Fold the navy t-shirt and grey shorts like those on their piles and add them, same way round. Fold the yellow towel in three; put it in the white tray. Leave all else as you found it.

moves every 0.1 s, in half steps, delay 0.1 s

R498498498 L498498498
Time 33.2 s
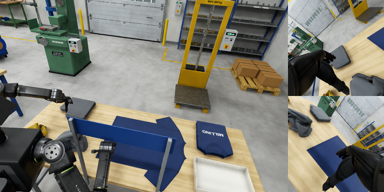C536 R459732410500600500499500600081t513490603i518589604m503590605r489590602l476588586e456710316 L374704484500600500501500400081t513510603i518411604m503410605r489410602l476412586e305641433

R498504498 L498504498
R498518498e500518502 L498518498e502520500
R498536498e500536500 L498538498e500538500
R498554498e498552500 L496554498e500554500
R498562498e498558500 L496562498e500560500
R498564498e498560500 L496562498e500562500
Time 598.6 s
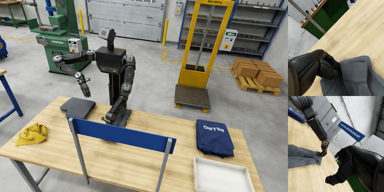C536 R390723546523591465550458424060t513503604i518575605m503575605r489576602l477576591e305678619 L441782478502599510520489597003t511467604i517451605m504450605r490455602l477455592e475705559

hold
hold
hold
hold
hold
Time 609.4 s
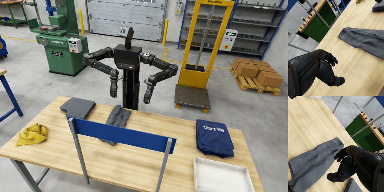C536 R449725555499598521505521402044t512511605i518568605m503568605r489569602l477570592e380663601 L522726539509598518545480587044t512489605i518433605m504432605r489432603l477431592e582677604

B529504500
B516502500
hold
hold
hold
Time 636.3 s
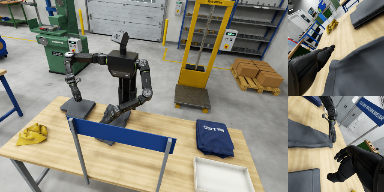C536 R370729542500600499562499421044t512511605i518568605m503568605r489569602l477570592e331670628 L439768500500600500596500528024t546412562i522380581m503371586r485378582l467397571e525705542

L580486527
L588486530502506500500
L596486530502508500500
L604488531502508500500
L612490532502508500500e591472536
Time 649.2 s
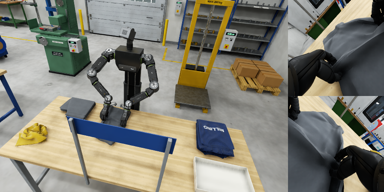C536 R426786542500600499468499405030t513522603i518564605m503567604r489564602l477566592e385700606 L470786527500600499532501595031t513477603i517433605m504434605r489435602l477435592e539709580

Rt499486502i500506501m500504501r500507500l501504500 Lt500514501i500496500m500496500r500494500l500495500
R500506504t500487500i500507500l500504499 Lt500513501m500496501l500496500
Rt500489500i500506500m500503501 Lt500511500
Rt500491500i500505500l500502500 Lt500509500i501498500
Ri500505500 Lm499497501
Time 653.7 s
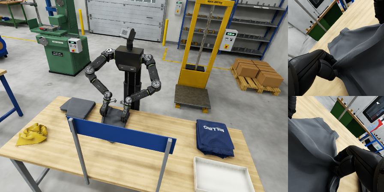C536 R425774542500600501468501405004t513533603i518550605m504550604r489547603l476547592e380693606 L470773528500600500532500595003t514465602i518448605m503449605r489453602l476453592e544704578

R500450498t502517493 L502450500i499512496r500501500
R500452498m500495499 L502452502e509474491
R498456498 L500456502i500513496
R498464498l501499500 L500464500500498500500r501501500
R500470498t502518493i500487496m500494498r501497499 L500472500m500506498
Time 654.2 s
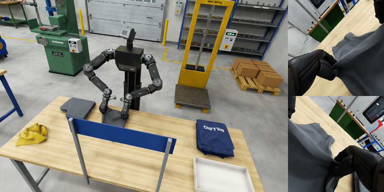C536 R425765541500600501469501405004t513533603i517550605m504550605r489547603l477547592e378688606 L470765527500600500531500595003t514465602i518449605m504449605r489453603l476453592e546699577

Ri500487495 Lt501485493r500502499l500501500
Rt502518492l500499500
R500496502t502519492i499486495m500494498r500497499l500499500
Rl500499500 L500496504
hold
Rt502520491m500493497l500499500 Li499513495
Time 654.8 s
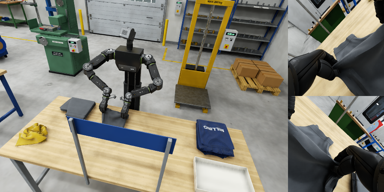C536 R425763541500600501469501405004t513533604i517550606m504549605r489545603l477545592e377687606 L470763527500600500531500595003t514465602i518449605m503450605r489454602l476454592e546698576

R500496502r501497500
R500490500500498500500 L500492502
R500482498i500486494 L500482500t501484493
R498470496498496500500 L498470498498498500500
R499460494 L498460496498496500500
R497450492496496502500e492470499 L496450496m500506497
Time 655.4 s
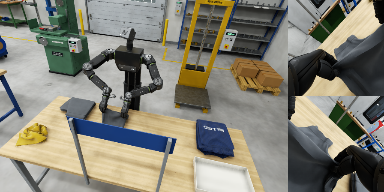C536 R425760540500600500470500405004t513533604i517549606m503549605r489544603l477544592e377685606 L470760527500600500530500595003t514465602i519449605m503450605r489454602l476454592e546697576

R497444490496496502500e492468499 L497444494496496502500
R497440488496496502500e492464499 L497440494496496502500
R497440486496494500500e492466499 L499440492496494502500
R495438484496494500500 L497438490496494502500
R495438484496494500500 L497440490496494500500e497472490
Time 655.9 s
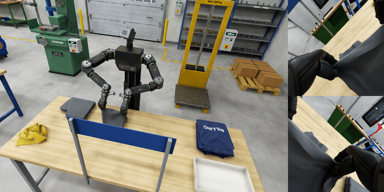C536 R425750537499600498473498404004t513533604i517549606m503549605r490544603l477544592e375678606 L470749525499600498527502596003t514465602i519449605m503450605r489455602l476454592e547693575

R495440484494494501500 L497438490496494502500
R494440481494494501500 L497440490494494501500
R494442479492494501500 L497440490492494501500
R494440479492496501500r500498499 L497442488492496501500
R494444479492496501500 L497444488492496501500
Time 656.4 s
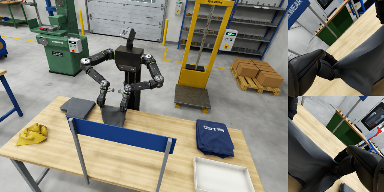C536 R423738533499600494477494403004t514533604i517549606m503549605r490544603l477544592e373673607 L469738522499600494523506597003t514465602i519449605m503450605r489455602l476454592e547688573

R494448481494496501500 L499450488494496501500
R495458484496496502500 L499458490496496502500
R497468488496496502500 L499466492496496500500
hold
R498488498 L500488500
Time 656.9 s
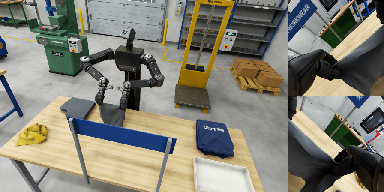C536 R422730529498600490480490403004t514533604i517550606m503549605r489544603l477544592e373670607 L468730519498600491521510597003t514465602i519449605m503450605r489455602l476454592e546685572

hold
hold
hold
hold
hold
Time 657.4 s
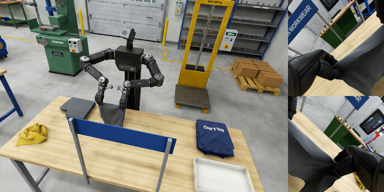C536 R422729529498599490480490403004t514533604i517550606m503549605r489544603l477544592e373670607 L468729519499599490520510597003t514465602i519449605m503450605r489455602l476454592e546685572

R500490502e504486496 L500490502e498486498
R500474502e504472496 L500474502e498472498
R502454502e504456498 L500454502e498458498
R502442504e502450498 L502442504e500452500
R502438504e502446498 L502438504e500446500
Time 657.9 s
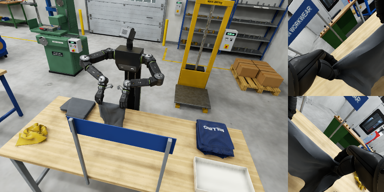C536 R422725529498599490480490403004t514533604i517550606m503549605r489544603l477544592e373664607 L468725519499599490520510597003t514465602i519449605m503450605r489455602l476454592e546680572

R500438504e502444498 L502438504e498444500
R500438504e502444498 L500438504e498442500
R500438502e502442498 L500438502e498442500
R500440502e502442498 L500440502e498442500
R500440502e504442498 L500440502e498442500
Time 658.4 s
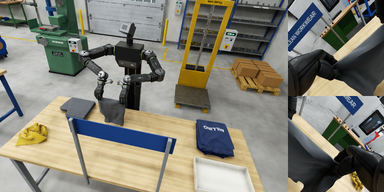C536 R422713529498599490480490403004t514533604i517550606m503549605r489544603l477544592e373653607 L468713519499599490520510597003t514465602i519449605m503450605r489455602l476454592e546669572

R502446504e504446496 L502448504e498444500
R502460504e504458496 L502460504e498456500
L502478504e496474500
hold
R500496502
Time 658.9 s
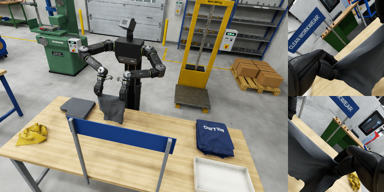C536 R422705529498599490480490403004t514533604i517550606m503549605r489544603l477544592e373645607 L468706519499599490520510597003t514465602i519449605m503450605r489455602l476454592e546661572

hold
L500496502
hold
hold
hold
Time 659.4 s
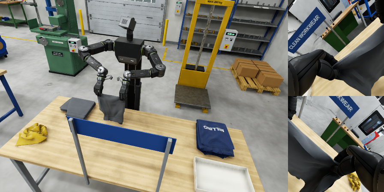C536 R422705529498599490480490403004t514533604i517550606m503549605r489544603l477544592e373645607 L468705519499599490520510597003t514465602i519449605m503450605r489455602l476454592e546661572

hold
hold
hold
hold
B500496500
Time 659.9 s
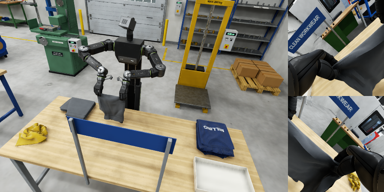C536 R422705529498599490480490403004t514533604i517550606m503549605r489544603l477544592e373645607 L468705519499599490520510597003t514465602i519449605m503450605r489455602l476454592e546661572

B500489500
B500479501
B500470501
B500462501
B500455500
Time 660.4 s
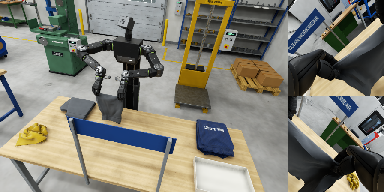C536 R414705531498599490480490402004t514533604i517550606m503549605r489544603l477544592e361645610 L460705521498599490520510597003t514465602i519449605m503450605r489455602l476454592e535661575

B501448501
B501442501
B501437502
B500434501
B500432501
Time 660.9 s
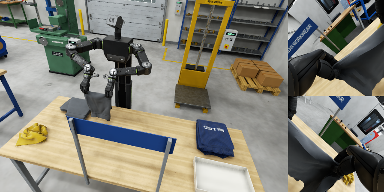C536 R386705536498599490481490402004t514533604i517550606m503549605r489544603l477544592e333645615 L432705527498600490520510598003t514465602i519449605m503450605r489455602l476454592e506661581

B500432501
B501432502
B501434501
B501437501
B500442501
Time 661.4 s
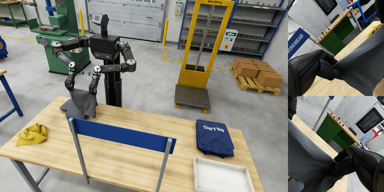C536 R352705544498599490481490402004t514533604i517550606m503549605r489544603l477544592e299645622 L398705534499599490519510598003t514465602i519449605m503450605r489455602l476454592e473661588

B500447501
B500453501
L506496503500500502500 B500461501
B500469501
L508498501 B500478501
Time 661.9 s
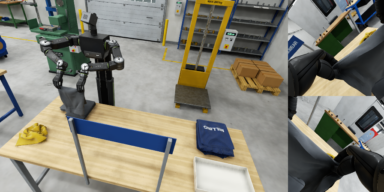C536 R328705549499599490482490402004t514533604i517550606m503549605r489544603l477544592e277645626 L374705540499599490519510598003t514465602i519449605m503450605r489455602l476454592e451661594

B501487500
hold
hold
hold
hold
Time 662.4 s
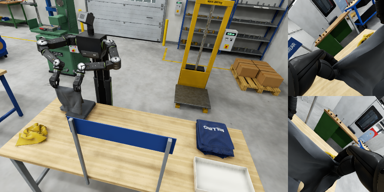C536 R324705549498599490482490402004t514533604i517550606m503549605r489544603l477544592e274645626 L371705540498600490519510598003t514465602i519449605m503450605r489455602l476454592e448661594

hold
hold
hold
hold
hold
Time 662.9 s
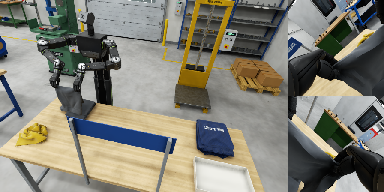C536 R324705549498599490482490402004t514533604i517550606m503549605r489544603l477544592e274645626 L370705540498599490519510598003t514465602i519449605m503450605r489455602l476454592e448661594

hold
hold
hold
hold
hold
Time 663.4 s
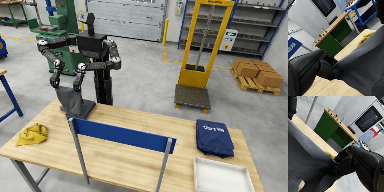C536 R324705549498599490482490402004t514533604i517550606m503549605r489544603l477544592e274645626 L371705540498599490519510598003t514465602i519449605m503450605r489455602l476454592e448661594

hold
hold
hold
hold
hold
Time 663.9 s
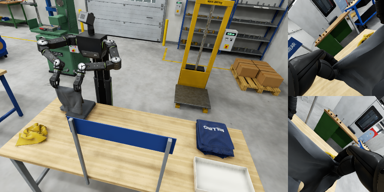C536 R324705549498599490482490402004t514533604i517550606m503549605r489544603l477544592e274645626 L371705540498599490519510598003t514465602i519449605m503450605r489455602l476454592e448661594

hold
hold
hold
hold
hold
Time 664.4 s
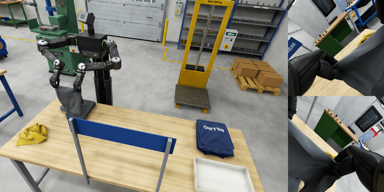C536 R324705549498599490482490402004t514533604i517550606m503549605r489544603l477544592e274645626 L371705540498599490519510598003t514465602i519449605m503450605r489455602l476454592e448661594

hold
hold
R500498502 L500498502
R497498494 L499498494
R493498485 L495498484
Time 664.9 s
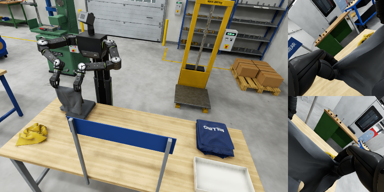C536 R324705549498599490482490402004t514533604i517550606m503549605r489544603l477544592e274645626 L371705540498599490519510598003t514465602i519449605m503450605r489455602l476454592e448661594

R488500471 L491500469
R485504461500502500500 L486502459
R484508454 L484508452498502500500
R482510454 L484512450
R485514461 L488516457
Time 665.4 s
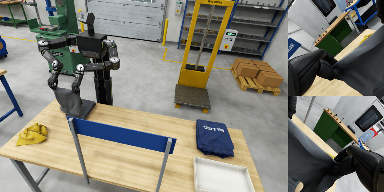C536 R322706542498600490481490402004t514533604i517550606m503549605r489544603l477544592e277647624 L368706533498600490519510598003t514465602i519449605m503450605r489455602l476454592e442661593

R489518469498502500500 L491518465
R492528477500502500500 L494528475500502500500
R496540482 L495538484502500500500
R497550486502500500500e527526484 L497552488504500500500
R497558490504500500500 L499560490
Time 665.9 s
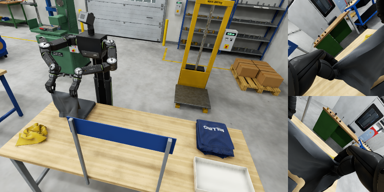C536 R320712536498600491480491402004t514533604i517550606m503549605r489544603l477544592e281651622 L367712526498600491520509598003t514465602i519449605m503450605r489455602l476454592e437664592

R498560496 L498560496502500500500e478522502
R500556502 L502556502
R503550514 L503548514
R506544527498500500500 L506544527498500500500
R508540541496500502500 L508540541496500500500
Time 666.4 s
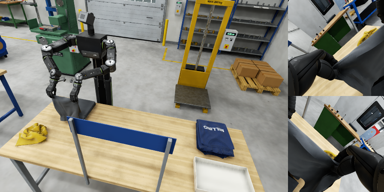C536 R320723535499600493480493402004t514533604i517550606m503549605r489544603l477544592e283656621 L366723525498600492520508598003t514465602i519449605m503450605r489455602l476454592e436669593

R510538551 L510538549496500502500
R511536557496500502500 L511536555496500502500
R511536557496500500500 L511536557
R511534555494500499500e485518513 L511536555496500502500
R511536553494500501500e487520513 L509534553494500501500
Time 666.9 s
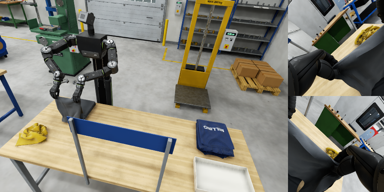C536 R322731544498599490480490403004t514533604i517550606m503549605r489544603l477544592e279660624 L368731535498599490520510597003t514465602i519449605m503450605r489455602l476454592e441674596

R510534551492500501500 L510534551492500501500
R510534551492500501500 L512534551492500501500e521520516
R510534551492500501500 L510534551492500501500
R510534551492500501500 L510534551492500501500
R510534551492500501500 L510534551492500501500
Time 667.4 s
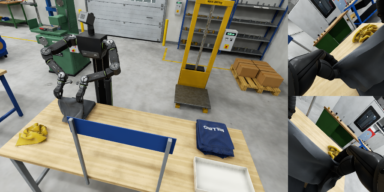C536 R324738554497599485480484403004t514533604i517550606m503549605r489544603l477544592e276665628 L370738544497599485520516597003t514465602i519449605m503450605r489455602l476454592e446678599

R510534551492500501500 L512534551492500501500
R509534553492500501500 L512532551494500501500
R511532553492500501500 L512532551494500501500
R512528549492500501500e497524512 L510530549494500501500
R510526545494500501500 L508526547492500501500
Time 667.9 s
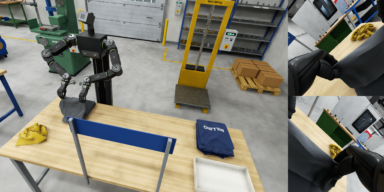C536 R325745563496598479480479404004t514533604i517550606m503549605r489544603l477544592e275671631 L372745553496598480520520596003t514465602i519449605m503450605r489455602l476454592e449684604

R507522539 L509522539
R505518531496500502500 L505516531496500502500
R502510520 L504510520
Le500500500
hold
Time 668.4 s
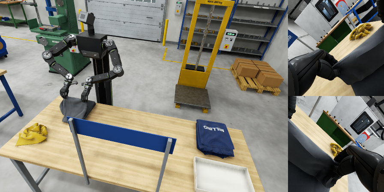C536 R327748569495597476481476405004t514533604i517550606m503549605r489544603l477544592e274674633 L373748559495597477519524595003t514465602i519449605m503450605r489455602l476454592e451687606

hold
hold
L502498502498500500500
hold
hold
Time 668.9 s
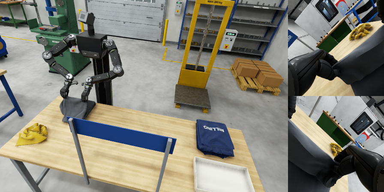C536 R327749569495597476481476405004t514533604i517550606m503549605r489544603l477544592e274674633 L374749560495597476519524595003t514465602i519449605m503450605r489455602l476454592e451687606

hold
R501500508 L501502508
R503504514498500500500 L503504514498500502500
R506510525496500502500 L504510524496500502500
R507516535494500501500 L505514535494500501500
R508520541492500501500 L506520543492500501500
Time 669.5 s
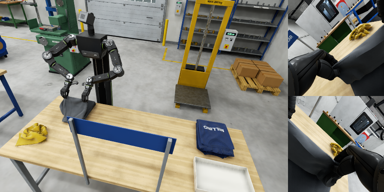C536 R327750571495597475481475405004t514533604i517550606m503549605r489544603l477544592e274676634 L374750561495597475519526595003t514465602i519449605m503450605r489455602l476454592e452688607

R508524547492500501500e503524512 L508524547492502501500
R510526547490500501500 L510526547492500501500
R510528549490500501500 L510528547492500501500
R510528547490500501500 L510528547490500503500e504520518
R510530547490502503500 L510530547490500503500
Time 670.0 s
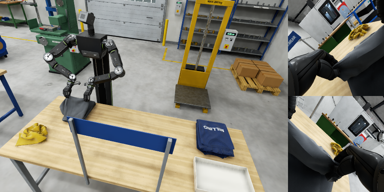C536 R329754579494595469481469407004t514533604i517550606m503549605r489544603l477544592e275681637 L375754570494595470519531593003t514465602i519449605m503450605r489455602l476454592e454692612

R508532547488502503500 L508532547486500503500
R510534547484500505500e511554535 L508534547482500502500
R508534547480500504500e510562547 L508534547480500504500e500540540
R508536547478500504500e511568555 L508534547477500506500e502546550
R508534543478500504500e513564555 L508534543477500506500e503548558
